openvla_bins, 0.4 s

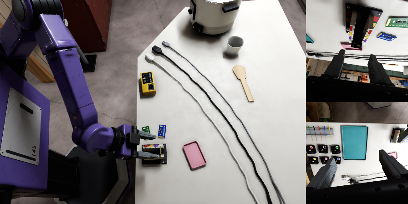R -28 268 320, 10 46 88, -22 -85 47, 94. L -6 147 639, 78 27 57, -3 -89 46, 52. Camera 726, -10 -46 -88

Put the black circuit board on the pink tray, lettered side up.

128 128 128 128 128 128 255 129 131 130 128 128 128 141
